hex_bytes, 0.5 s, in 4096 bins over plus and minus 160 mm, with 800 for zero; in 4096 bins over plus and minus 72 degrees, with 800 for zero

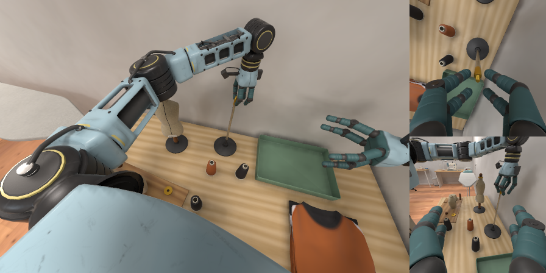R 339 307 205, -89 22 40, 41 -3 91, 112, tips 19 -66 131, 19 66 131, -19 66 131, -19 -66 131. L 145 367 447, -1 100 0, -5 0 100, 20, tips 19 18 131, 19 -19 131, -19 -17 131, -19 17 131. Base. Head 29 54. Camera 731, 0 81 58, 100 0 0

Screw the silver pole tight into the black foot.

8008008008008008000008008008008008008008008008008008008008748CF80280D806190D21800800800800800800800800800800800800800800800800800
